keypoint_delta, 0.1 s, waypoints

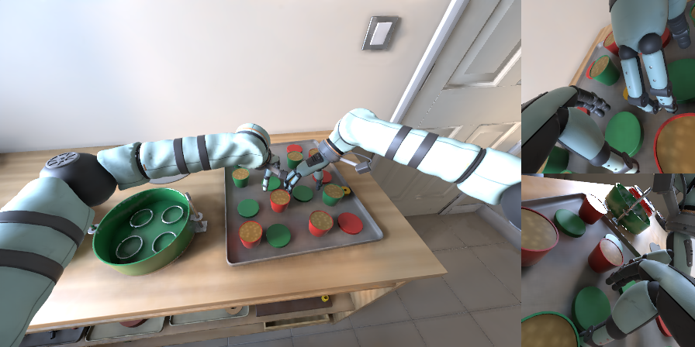R 117 387 345, 0 100 0, -99 0 -10, 72, tips 13 -3 105, 18 81 106, 3 82 105. L 24 387 387, 0 100 0, -40 0 -91, 72, tips 13 3 105, 18 -81 105, 4 -82 106. Base. Head 4 29. Camera 418, -1 69 73, 100 2 0

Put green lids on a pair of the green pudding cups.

R499512499490500499512500503t500507500i500495500m500493500 L502512501504500510495500491t500495500i500507500m500504500 B500500500 E500501
